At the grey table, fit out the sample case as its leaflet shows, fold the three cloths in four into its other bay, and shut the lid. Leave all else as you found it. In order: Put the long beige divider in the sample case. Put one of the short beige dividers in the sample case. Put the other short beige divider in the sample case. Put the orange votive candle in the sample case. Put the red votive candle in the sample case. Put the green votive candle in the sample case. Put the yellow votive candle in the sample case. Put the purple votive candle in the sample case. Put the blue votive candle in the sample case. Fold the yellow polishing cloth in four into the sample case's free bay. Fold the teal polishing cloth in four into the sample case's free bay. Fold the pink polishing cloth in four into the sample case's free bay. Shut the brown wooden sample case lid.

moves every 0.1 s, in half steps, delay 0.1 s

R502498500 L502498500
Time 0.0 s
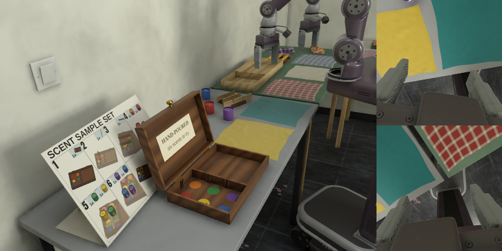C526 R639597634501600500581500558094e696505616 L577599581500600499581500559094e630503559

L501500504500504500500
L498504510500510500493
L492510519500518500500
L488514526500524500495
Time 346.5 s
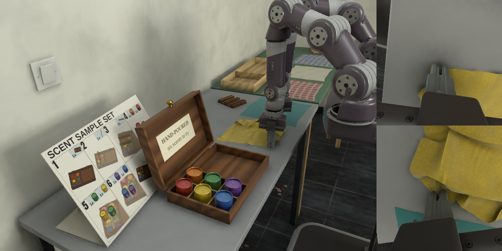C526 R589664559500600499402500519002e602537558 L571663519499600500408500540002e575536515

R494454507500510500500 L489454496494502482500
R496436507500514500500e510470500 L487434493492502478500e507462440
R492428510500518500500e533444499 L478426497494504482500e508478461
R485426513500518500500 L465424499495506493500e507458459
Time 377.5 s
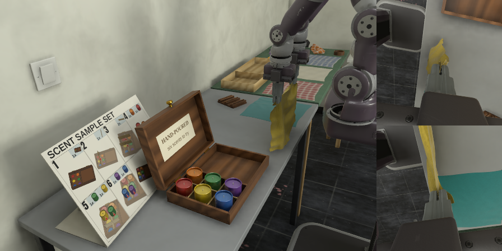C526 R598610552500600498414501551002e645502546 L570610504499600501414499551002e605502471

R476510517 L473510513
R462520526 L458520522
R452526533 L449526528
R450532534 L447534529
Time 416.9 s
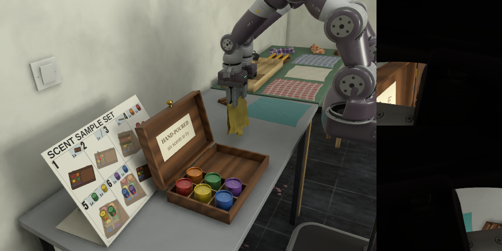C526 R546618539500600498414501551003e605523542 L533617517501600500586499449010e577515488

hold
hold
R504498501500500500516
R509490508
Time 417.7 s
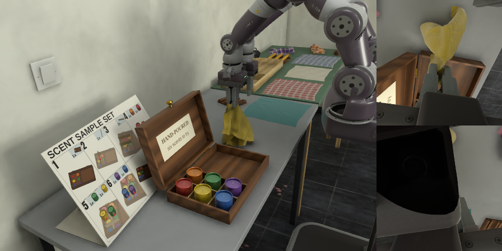C526 R548615543500600498414501551036e608520545 L533616516501600500586499449010e578514487

R537490555 L513474497
R544494561 L519468498
R550500562 L527464500
R553508557 L536458502
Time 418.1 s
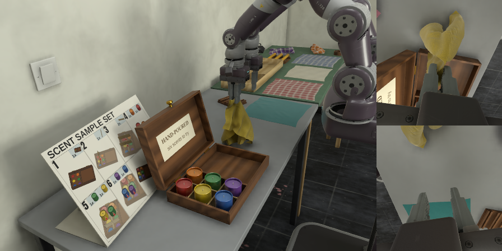C526 R556614555500600498414501551036e614516550 L536611516501600500586499450010e582510485

R556516551 L544454503
R557518549 L548454504
R555520547 L548456504500502498500
R548518541 L544460505
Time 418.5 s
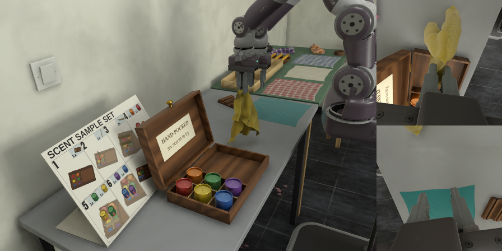C526 R567617566500600498414501551036e619513555 L544602517500600500586500449010e591506481

R542516534 L536466506
R533512526502502500500 L528474504
R525508518 L522480503
R514502509 L514488501
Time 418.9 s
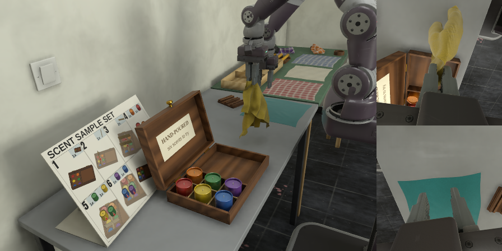C526 R574620572500600498414501551036e621513558 L551596518501600500586499449010e596504479

R507500504
L500498498
hold
hold
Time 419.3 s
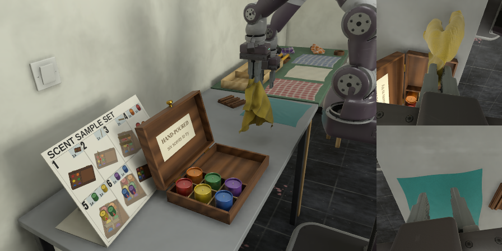C526 R576621573500600498414501551036e622513558 L552595518501600500586499449010e597503478

hold
hold
hold
hold
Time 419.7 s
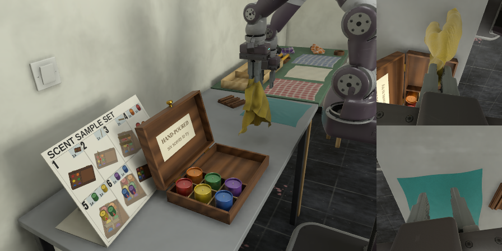C526 R576621573500600499414501551036e622513558 L552595518501600500586499449010e597503478

hold
hold
hold
hold
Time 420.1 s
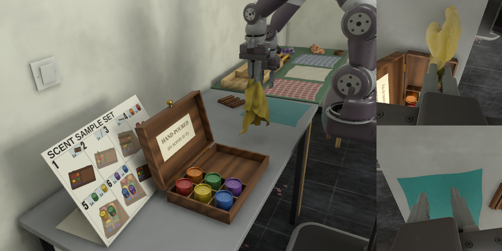C526 R576621573500600499414501551036e622513558 L552595518501600500586499449010e597503478

hold
hold
hold
hold
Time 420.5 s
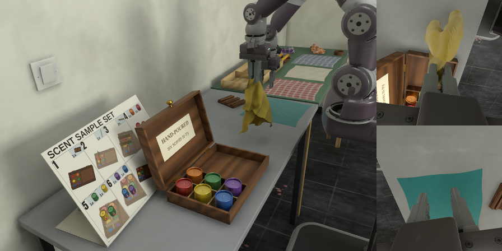C526 R576621573500600499414501551036e622513558 L552595518501600500586499449010e597503478

hold
hold
hold
hold
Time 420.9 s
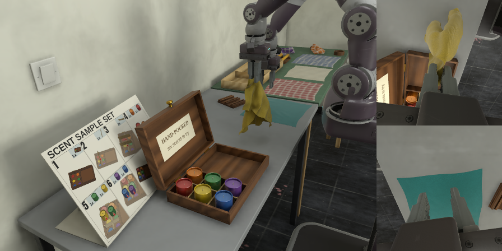C526 R576621573500600499414501551036e622513558 L552595518501600500586499449010e597503478

hold
hold
hold
hold
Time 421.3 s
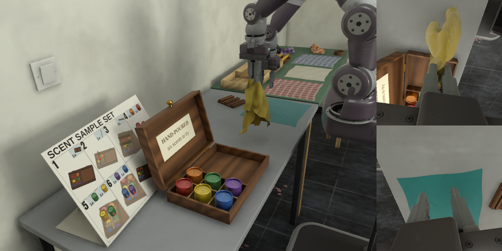C526 R576621573500600499414501551036e622513558 L552595518501600500586499449010e597503478

R504510511 L495502515502490502500
R505522526 L485504533505480503500
R507532536 L477506548507472504500
R507536542 L472508555509466506500
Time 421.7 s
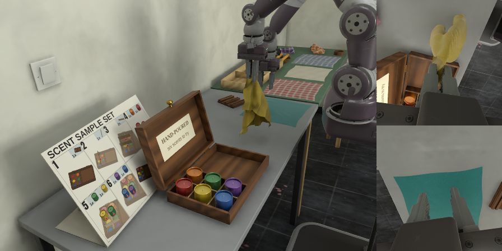C526 R577624577500600498414501551036e621514560 L550595522500600502590501457010e595504480

R508536541 L471510557510464508500
R509532535 L471508557510464508500
R507524526 L469508557509464508500
R506516518 L470510555509466508500
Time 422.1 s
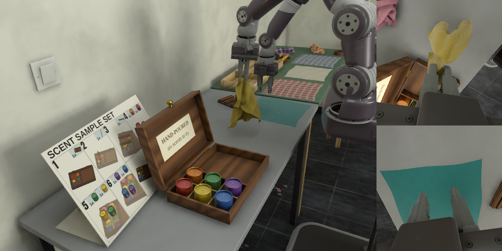C526 R578632585500600498414501551036e617519566 L543598535493600507598508482010e591507486

R502508509 L477522550509470508500
L490534539507476508500
L511544515502484502500
R502496498 L533546491498494498500
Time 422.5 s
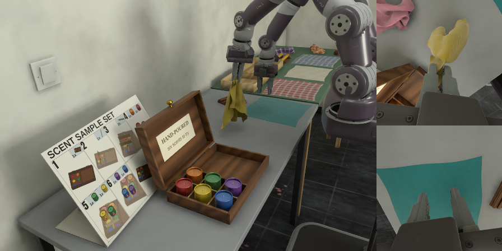C526 R578634587500600498414501551036e616520568 L539605544487599508599513503010e587512494

L547544473497500493500
L554538467496500491500
L557536465494500490500
L555536465494500490500
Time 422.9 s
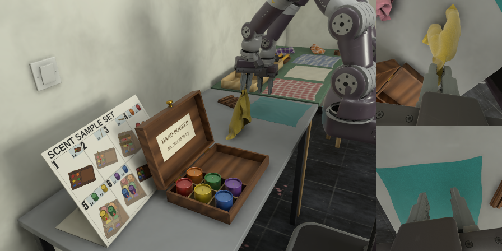C526 R578633587500600498414501551036e616520568 L548613539491599506600509504010e588512494

L552540466494500490500
L552542468494500490500
L552542468494500490500
L550542468496500491500
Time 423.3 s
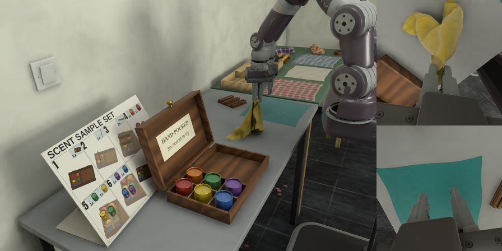C526 R578634587500600498414501551036e616520568 L559622533498600502600502503010e590512494

L549544470496500491500
L549544470495500493500
L550544468495500493500
L549542470496500491500
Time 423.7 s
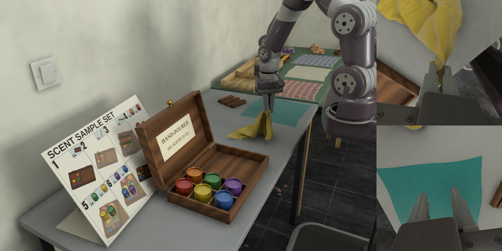C526 R578634587500600498414501551036e616520568 L571632526504600498600496504010e590515497

L549544470496500491500
L547548471496500491500
L540552474494500490500
L536556477494500490500
